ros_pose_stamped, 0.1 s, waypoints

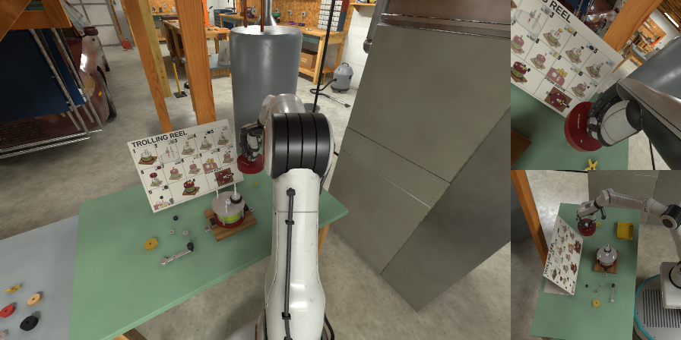R 675 -315 156, -1 0 -100, 100 -6 -1, 13, tips 22 48 176, 34 83 178, 8 83 177, -14 60 80, -31 59 72. Base. Camera 13 107 722, 64 -43 -63, -56 -83 0
pose: {position: {x: 0.6753, y: -0.3150, z: 0.1559}, orientation: {x: -0.728, y: -0.686, z: 0.004, w: 0.006}}
gripper: {position: 0.0133}
thumb: {thumb_x: 0.0216, thumb_y: 0.0485, thumb_z: 0.1759}
index: {index_x: 0.0336, index_y: 0.0832, index_z: 0.1776}
middle: {middle_x: 0.0084, middle_y: 0.0829, middle_z: 0.1775}
ring: {ring_x: -0.0141, ring_y: 0.0603, ring_z: 0.0797}
little: {little_x: -0.0311, little_y: 0.0595, little_z: 0.0723}
base: {forward: 0.0000, left: 0.0000, turn_left: 0.000}

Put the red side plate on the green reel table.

pose: {position: {x: 0.7123, y: -0.3677, z: 0.1143}, orientation: {x: -0.696, y: -0.718, z: 0.001, w: 0.000}}
gripper: {position: 0.0000}
thumb: {thumb_x: 0.0236, thumb_y: 0.0650, thumb_z: 0.1706}
index: {index_x: 0.0318, index_y: 0.0760, index_z: 0.1750}
middle: {middle_x: 0.0088, middle_y: 0.0764, middle_z: 0.1741}
ring: {ring_x: -0.0141, ring_y: 0.0599, ring_z: 0.0798}
little: {little_x: -0.0305, little_y: 0.0595, little_z: 0.0721}
base: {forward: -0.0002, left: 0.0003, turn_left: 0.000}
